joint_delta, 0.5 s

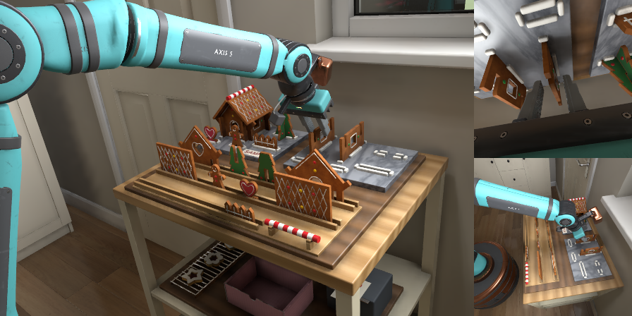R joints -8 15 95 7 41 -13, 892 131 84, 48 15 -87, -29 96 0, 32. Camera 238 -586 482, 46 78 -42, 83 -55 -13

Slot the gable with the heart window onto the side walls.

R493475438527626414500
